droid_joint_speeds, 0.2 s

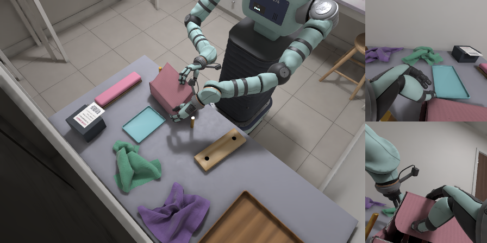R joints 42 25 -49 100 -27 -66 123, 601 -31 141, 79 34 -51, 61 -28 74, 53, tips 13 5 104, 18 70 105, 4 72 105. L joints 71 19 -46 48 58 -45 90, 727 9 91, 16 -70 -70, -93 -35 14, 16, tips 13 -25 105, 18 -54 105, 4 -54 106. Torso joints 220. Base. Camera 1132 428 988, -38 -34 -86, -70 72 3

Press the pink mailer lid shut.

[-0.07, -0.22, -0.02, -0.18, -0.34, -0.28, 0.05, 0.55, 0.006, 0.060, -0.002, 0.000, -0.039, -0.002, -0.001, -0.014, 0.000, 0.00, 0.00, 0.00, -0.01, 0.00, 0.00, 0.00, 0.71, 0.000, 0.005, -0.004, 0.000, 0.000, 0.000, 0.000, 0.000, 0.000, 0.000, 0.000, 0.000, 0.00]
